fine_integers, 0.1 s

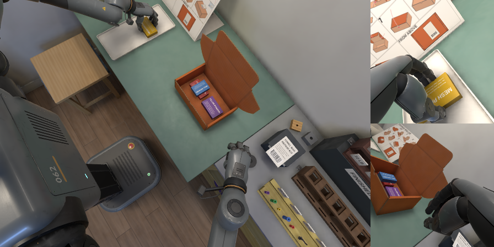R 511 -245 944, 34 23 -91, 74 53 41, 7, tips 16 35 124, 24 58 125, 6 58 125, -14 59 121. L 583 457 808, 0 1 -100, -100 2 0, 54, tips 17 -11 124, 27 -81 125, 6 -82 124, -16 -81 121. Base. Camera 317 -180 1595, 18 16 -97, 82 -56 6
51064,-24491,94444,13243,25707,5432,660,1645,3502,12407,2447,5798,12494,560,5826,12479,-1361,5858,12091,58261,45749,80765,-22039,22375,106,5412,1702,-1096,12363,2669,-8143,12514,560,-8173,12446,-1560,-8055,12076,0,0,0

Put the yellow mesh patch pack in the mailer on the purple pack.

51080,-24500,94434,13244,25708,5432,670,1668,3461,12450,2428,5761,12438,560,5831,12476,-1365,5906,12086,58274,45752,80844,-22035,22373,101,3958,1771,-2156,12331,2676,-7516,12485,560,-7892,12380,-1555,-7915,12090,-8,1,0
